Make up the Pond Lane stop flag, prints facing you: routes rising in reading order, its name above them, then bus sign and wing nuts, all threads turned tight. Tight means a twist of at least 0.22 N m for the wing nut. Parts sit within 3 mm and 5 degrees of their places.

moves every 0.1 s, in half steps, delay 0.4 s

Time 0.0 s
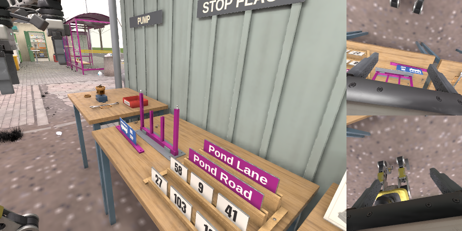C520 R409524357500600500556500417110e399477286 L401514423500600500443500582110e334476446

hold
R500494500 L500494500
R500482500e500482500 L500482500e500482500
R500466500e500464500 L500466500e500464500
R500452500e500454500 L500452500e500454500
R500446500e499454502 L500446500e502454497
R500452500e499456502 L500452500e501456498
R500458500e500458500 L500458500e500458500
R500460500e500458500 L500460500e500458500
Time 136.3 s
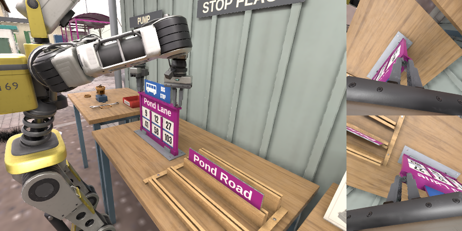C520 R508559442500600500403500525013e502494371 L457559511501600501547499588013e387498528

R500500500500606500500 L500500500500576500500
R500500500500588500500e496486502 L500500500500576500500
R500500500500570500500 L500500500500576500500
R500500500500560500500 L500500500500570500500
R500500500500558500500 L500500500500562500500e500500500
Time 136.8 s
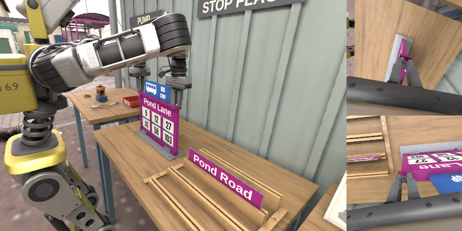C520 R508559442500600500436500577013e501493371 L457559511500600500579499561013e387499528

R500500500500558500500 L500500500500556500500
R500500500500554500500 L500500500500556500500
R500500500499536502500 L500500500500558500500
L500500500500554500500
L499500502500536500500
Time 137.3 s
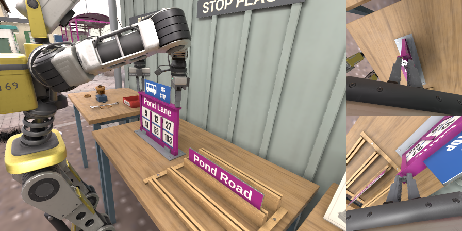C520 R508559442500600500490500599013e501491371 L457559511500600500600500504013e387500528

hold
hold
hold
hold
hold
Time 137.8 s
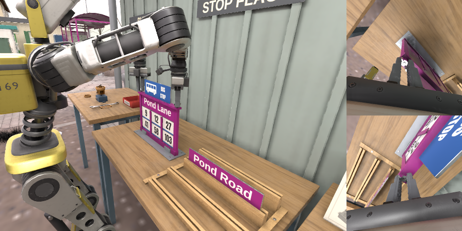C520 R508559442500600500508500600014e500490372 L457559511500600500594499467014e387502528

R500502500
R500502500500504500500
hold
hold
R500502500500504500527 L499500502500504500527
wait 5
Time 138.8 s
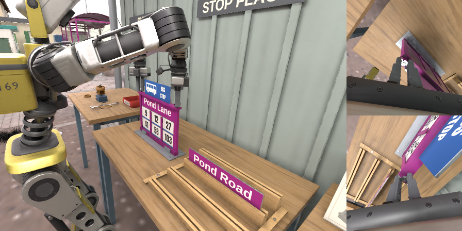C520 R508559442500600500509500600028e500490372 L457559511500600500594499466014e387502528

L500500500
hold
R500492500 L501492498
R500480500 L500480500
R498464499 L497464501
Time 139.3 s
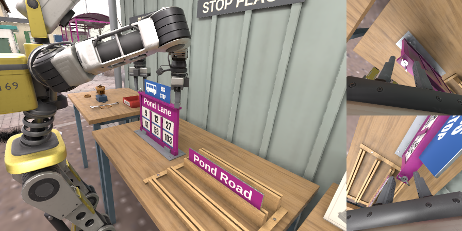C520 R508559442500600500510500599041e500490372 L457559511500600500594500465041e387502529

R498452496 L494452499e493472496
R492450479 L478448498
R483458452e488480448 L449458495
R474468428 L425470492
R468476415 L410476489
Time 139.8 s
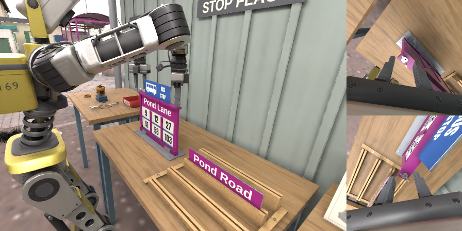C520 R508554442500600500510500599041e500489371 L456554511500600499594499465041e386500528

R467482412 L406480489
R469484413 L408484490
R474486428 L423486492e431500502
R482490449 L448490494
R491496473 L472496497
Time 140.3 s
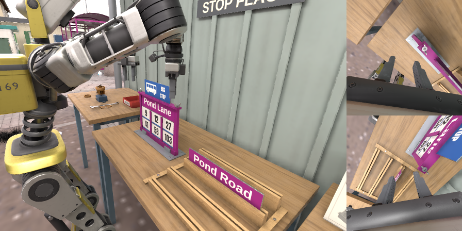C520 R503545428500600501510499599041e497485356 L442545509501600500594499465041e373496531

R497500489
hold
hold
hold
hold
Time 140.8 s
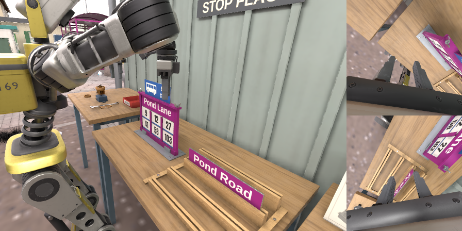C520 R497542412500600501510499599041e492490340 L424542507501600500594499465041e357497532

hold
hold
L500502500
hold
hold
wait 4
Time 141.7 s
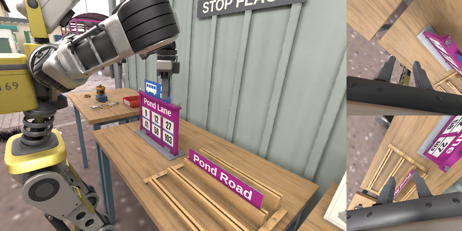C520 R497542412500600500510500599041e492490339 L425542507500600499594499465041e357497532

hold
hold
hold
hold
hold
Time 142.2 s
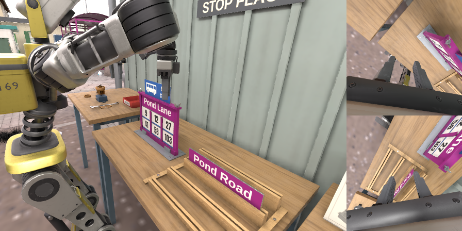C520 R497542412500600500510500599041e492490339 L424542507500600499594499465041e357497532

hold
hold
hold
hold
hold
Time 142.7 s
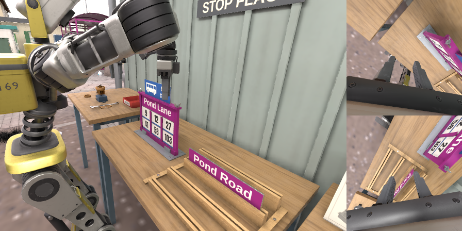C520 R497542412500600500510500599041e492490339 L424542507500600499594499465041e357497532

done
